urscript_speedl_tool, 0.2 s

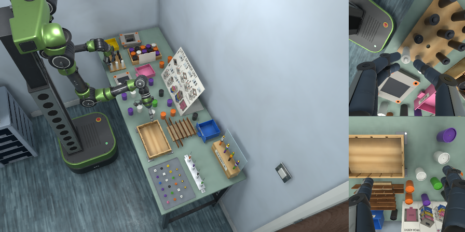R -80 1490 970, 0 100 0, -48 0 88, 126, tips 0 -75 146, 12 74 147, -12 74 147. L -390 1570 1466, -1 100 0, 60 0 80, 24, tips 0 21 146, 12 -20 147, -12 -20 147. Base. Camera 1669, 6 84 53, 100 -7 0

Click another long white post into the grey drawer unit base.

speedl(in_tool([0.000, 0.000, 0.000, 0.00, 0.00, 0.00]), a=5) # right
rq_move(0) # right
set_thumb([0.000, 0.000, 0.000]) # right
set_index([0.000, 0.000, 0.000]) # right
set_middle([0.000, 0.000, 0.000]) # right
speedl(in_tool([0.000, 0.003, 0.066, 0.00, 0.00, 0.00]), a=5) # left
rq_move(219) # left
set_thumb([0.000, -0.025, -0.001]) # left
set_index([0.000, 0.027, 0.000]) # left
set_middle([0.000, 0.020, -0.002]) # left
set_base([0.000, 0.000, 0.00])
